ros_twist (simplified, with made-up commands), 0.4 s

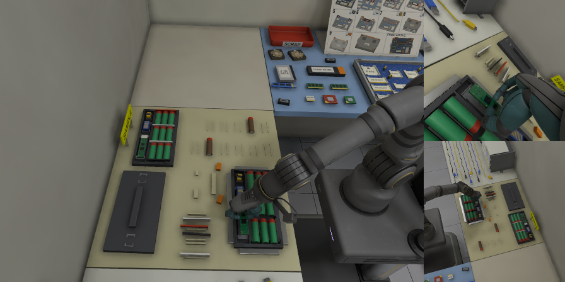R 458 129 834, -12 0 -99, 99 -2 -12, 8, tips 15 24 91, 15 53 91, 5 37 54. Base. Camera 566 480 1558, -3 -64 -76, -100 0 4

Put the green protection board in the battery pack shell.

twist: {linear: {x: 0.000, y: 0.000, z: -0.003}, angular: {x: 0.00, y: 0.01, z: 0.00}}
gripper: {position: 0.000}
thumb: {thumb_x: 0.000, thumb_y: 0.000, thumb_z: 0.000}
index: {index_x: 0.000, index_y: 0.000, index_z: 0.000}
middle: {middle_x: 0.000, middle_y: 0.000, middle_z: 0.000}
cmd_vel: {linear: {x: 0.000, y: 0.000}, angular: {z: 0.000}}
